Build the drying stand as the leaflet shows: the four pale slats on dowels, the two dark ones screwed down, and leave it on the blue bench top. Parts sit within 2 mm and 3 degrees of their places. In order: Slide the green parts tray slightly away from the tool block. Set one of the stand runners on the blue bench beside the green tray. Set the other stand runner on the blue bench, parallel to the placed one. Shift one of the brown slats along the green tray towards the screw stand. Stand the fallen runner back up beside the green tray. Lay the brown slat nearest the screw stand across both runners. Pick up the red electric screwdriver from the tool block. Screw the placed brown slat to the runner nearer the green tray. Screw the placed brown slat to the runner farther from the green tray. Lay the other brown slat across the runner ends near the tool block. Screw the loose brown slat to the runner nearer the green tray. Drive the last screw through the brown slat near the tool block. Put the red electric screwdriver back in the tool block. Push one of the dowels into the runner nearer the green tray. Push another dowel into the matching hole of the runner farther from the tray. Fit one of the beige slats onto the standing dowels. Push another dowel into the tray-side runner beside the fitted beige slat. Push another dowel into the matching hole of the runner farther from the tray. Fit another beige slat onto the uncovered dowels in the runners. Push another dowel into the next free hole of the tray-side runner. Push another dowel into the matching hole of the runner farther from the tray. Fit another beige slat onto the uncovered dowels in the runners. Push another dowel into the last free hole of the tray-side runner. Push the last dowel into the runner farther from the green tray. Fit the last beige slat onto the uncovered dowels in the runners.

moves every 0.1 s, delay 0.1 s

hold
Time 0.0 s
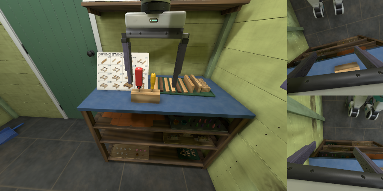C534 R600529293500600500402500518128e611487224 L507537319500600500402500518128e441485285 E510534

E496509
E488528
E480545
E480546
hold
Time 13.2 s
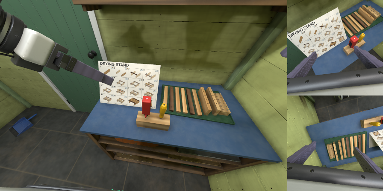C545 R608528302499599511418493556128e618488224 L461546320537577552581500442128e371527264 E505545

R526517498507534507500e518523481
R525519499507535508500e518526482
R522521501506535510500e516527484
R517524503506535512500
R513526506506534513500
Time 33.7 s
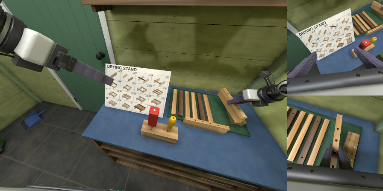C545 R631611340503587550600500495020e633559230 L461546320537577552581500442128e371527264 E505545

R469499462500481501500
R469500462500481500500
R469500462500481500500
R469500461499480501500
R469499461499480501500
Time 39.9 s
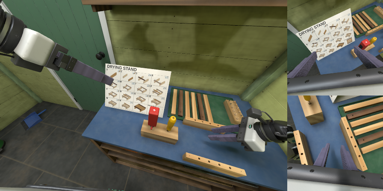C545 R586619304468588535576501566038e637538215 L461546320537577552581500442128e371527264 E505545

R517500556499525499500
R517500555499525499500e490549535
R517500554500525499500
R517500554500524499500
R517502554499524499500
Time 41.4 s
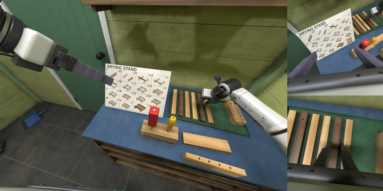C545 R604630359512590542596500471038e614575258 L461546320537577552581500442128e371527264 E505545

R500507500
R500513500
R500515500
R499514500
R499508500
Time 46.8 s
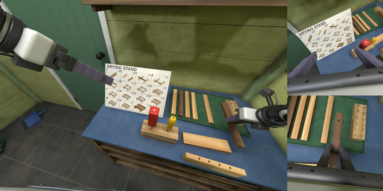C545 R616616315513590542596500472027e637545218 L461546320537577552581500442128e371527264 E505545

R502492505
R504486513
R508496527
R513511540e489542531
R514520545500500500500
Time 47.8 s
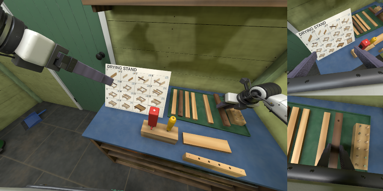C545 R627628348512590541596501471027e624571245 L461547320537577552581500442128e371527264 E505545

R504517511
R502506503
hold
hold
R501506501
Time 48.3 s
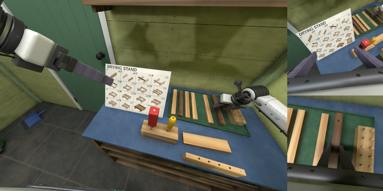C545 R628633351512590542596500471027e622573247 L461547320537577552581500442128e371527264 E505545

R501512501
R500512500
R500507500
R500504500
hold
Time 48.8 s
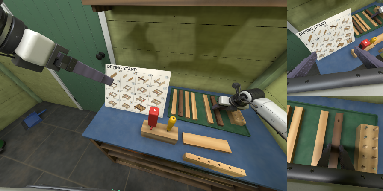C545 R628637351512590542596500471027e621575248 L461547320537577552581500442128e371527264 E505545

hold
R500501500500500500517
hold
hold
hold
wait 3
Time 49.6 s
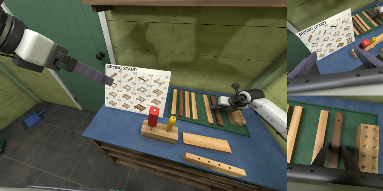C545 R628638351512590542596500471044e621575248 L461547320537577552581500442128e371527264 E505545

hold
R500499500
R501494500
R501489500
R500488500
R500490500
R500494501
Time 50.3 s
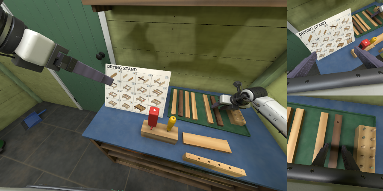C545 R628634351512590542596500471044e621574248 L461547320537577552581500442128e371527264 E505545

hold
hold
hold
R496494494500487500528
R491488487501475500500
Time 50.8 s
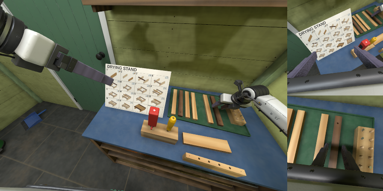C545 R627632350509590542598500479044e623572246 L461547320537577552581500442128e371527264 E505545

R485488473502470500500
R479493461501469500500
R477496455501468500500
R476498453501468501500
R476499454501469502500
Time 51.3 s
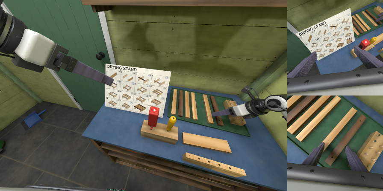C545 R616628330484589543593499536072e633561226 L461547320537577552581500442128e371527264 E505545

R477500455501468502500
R477500455501468501500
R477500453500468501500
R477502450500469502500
R478504449500469502500
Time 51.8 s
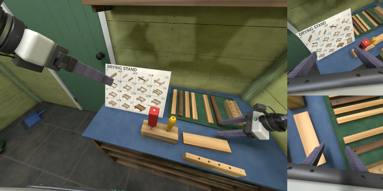C545 R604628305460588528557500582072e637543216 L461547320537577552581500442128e371527264 E505545

R482506459500468502500
R488508473500470502500
R495506487500481501500
R499502496
R500500499
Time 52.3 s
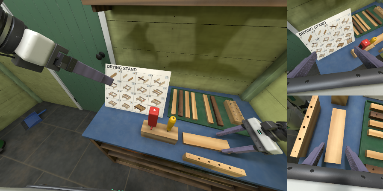C545 R598630292451587510520500598072e637544216 L461547320537577552581500442128e371527264 E505545

hold
R500502500
R501508500
R501515500500501500500
R500518500
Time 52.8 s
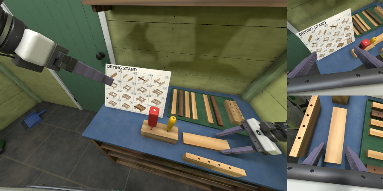C545 R598633292451587510520500598072e637545216 L461547320537577552581500442128e371527264 E505545

R500516499
R500510499
R500503500
hold
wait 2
R500500500500500500460
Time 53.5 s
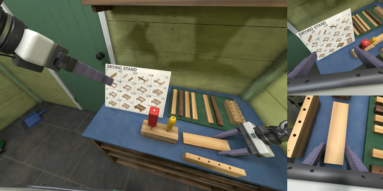C545 R598638292451587510521500598072e636549216 L461547320537577552581500442128e371527264 E505545

R500500500500500500460
R500500500500500500460
R500500500500500500460
R500500500500500500490
R500500500500500500490
R500500500499500500490
hold
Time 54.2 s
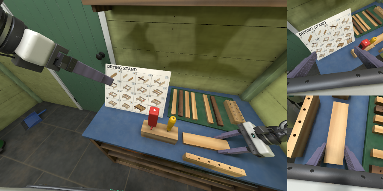C545 R598638292451587510521500598060e636549216 L461547320537577552581500442128e371527264 E505545

R500500500500500500500
hold
R500500500
hold
hold
R500482500
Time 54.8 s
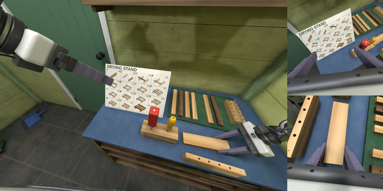C545 R598638292451587510521500598060e636550216 L461547320537577552581500442128e371527264 E505545

R500463500
R499452501
R498449500
R498448500
R497447501
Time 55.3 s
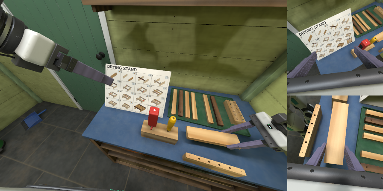C545 R598617292452587510521500598060e637535214 L461547320537577552581500442128e371527264 E505545

R496448502
R495449502
R493449503
R491450504501500500500
R490458504505497500500
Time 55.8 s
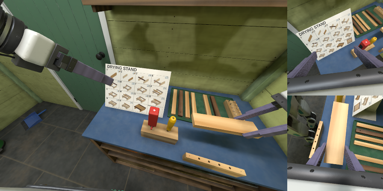C545 R594585293452587511521500598060e635523211 L461547320537577552581500442128e371527264 E505545

R490466505510494500500
R490473506514493499500
R490478507515492498500
R489481507516492499500
R488484507516492500500
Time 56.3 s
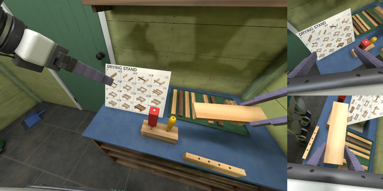C545 R589571296452584525507475597060e633518205 L461547320537577552581500442128e371527264 E505545

R487487507516492500500
R486489508515492501500
R483492509515492501500
R480495509516492501500
R473497511516491502500
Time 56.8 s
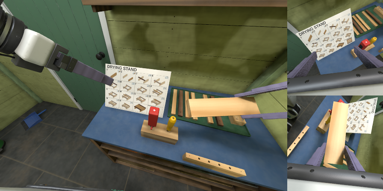C545 R580566301447574542493447585060e632519200 L461547320537577552581500442128e371527264 E505545

R465497514515491503500
R462497515515492503500
R462497515516492503500
R462496514516492504500
R463496514515492505500
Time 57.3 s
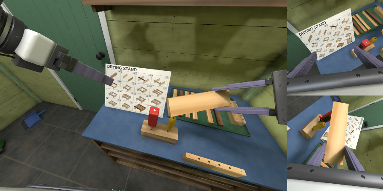C545 R562565308437559551485426566060e635525204 L461547320537577552581500442128e371527264 E505545

R464497514514492505500
R467497512513493504500
R480498507508496503500
hold
hold
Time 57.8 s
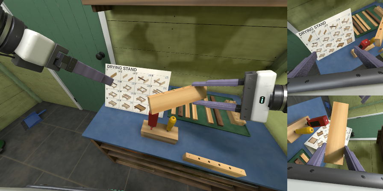C545 R547564314428543554483413547060e637537215 L461547320537577552581500442128e371527264 E505545

R500499500500500500500
R500499500
L503500500499501499460
L521500501497505497460
L541499501494510495460
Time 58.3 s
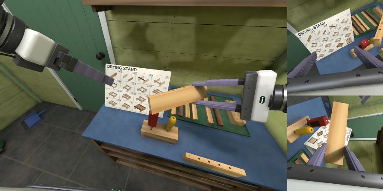C545 R547563314428543554483413547060e637537215 L465547320541577550579497439116e372527267 E505545

L553499501492513493460
L556498501491514492460
L557498501490515492460
L557498501490515493472e533499534
L556498501490514493500
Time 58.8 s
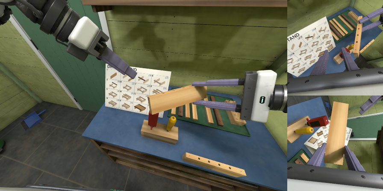C545 R547563314428544554483413547060e637537215 L495546320560577521559475423035e389525286 E505545

L556497500490514494500
L555498500489514494500
L554497500489514495500
L550497500490513496500
L543498500492511497500
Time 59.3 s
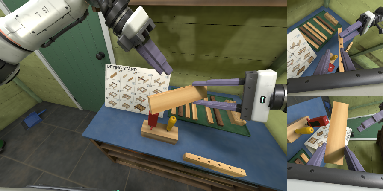C545 R547563314428544554483413547060e637537215 L525544320568572488534454418035e415527302 E505545

L525499500495506497500
hold
hold
hold
L502508496501500500500
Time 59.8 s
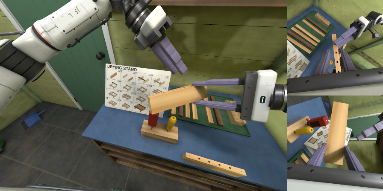C545 R547563314428543554483413547060e637537215 L531544320569570481529449419035e422528304 E505545

R500500500 L503516492
L503519490
L503519489
L504519489
L504519490
